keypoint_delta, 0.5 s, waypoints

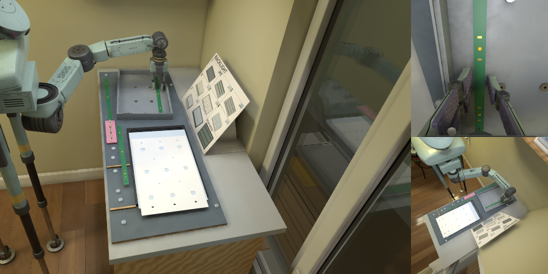R -133 875 1455, 0 100 0, -98 0 -19, 25. Base. Camera 913, 8 63 77, 99 -13 0

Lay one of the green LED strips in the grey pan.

R492471447505500500496500498 B500500500
